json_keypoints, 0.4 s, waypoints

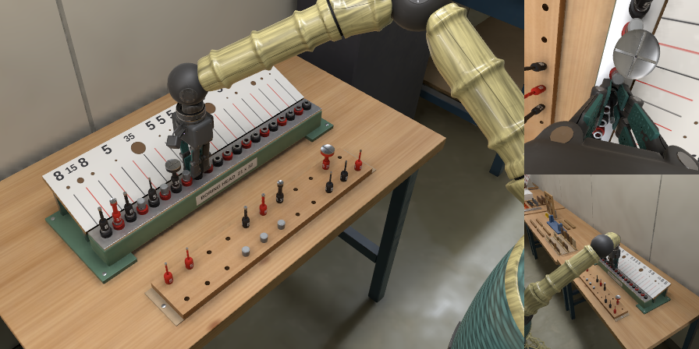R 859 -147 113, 0 1 -100, 97 -24 0, 13. Base. Camera 219 600 1043, 37 -61 -70, -85 -53 0
{"arm": {"points": [859.1, -147.9, 233.3, 843.3, -143.2, 113.3, 875.5, -151.3, 113.4]}, "base": [0.0, 0.0, 0.000]}

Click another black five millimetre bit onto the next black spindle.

{"arm": {"points": [859.1, -148.2, 235.0, 849.9, -145.1, 115.0, 869.3, -150.0, 115.0]}}
